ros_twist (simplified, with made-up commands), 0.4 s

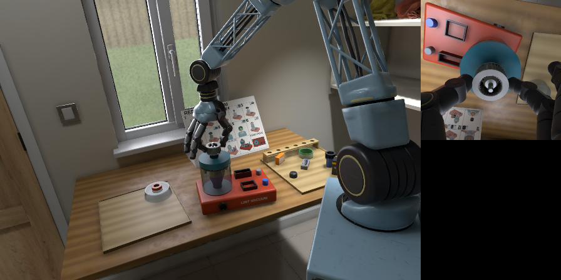R 583 -216 253, 1 0 -100, 63 77 0, 51, tips 0 -39 176, 30 95 177, 0 35 178, -30 95 176. Base. Camera 119 649 699, 44 -80 -40, -89 -44 -10

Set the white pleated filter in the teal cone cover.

twist: {linear: {x: 0.001, y: 0.002, z: -0.036}, angular: {x: 0.00, y: 0.00, z: 0.00}}
gripper: {position: 0.036}
thumb: {thumb_x: 0.000, thumb_y: 0.000, thumb_z: 0.000}
index: {index_x: 0.000, index_y: 0.000, index_z: 0.000}
middle: {middle_x: 0.000, middle_y: 0.000, middle_z: 0.000}
ring: {ring_x: 0.000, ring_y: 0.000, ring_z: 0.000}
cmd_vel: {linear: {x: 0.000, y: 0.000}, angular: {z: 0.000}}
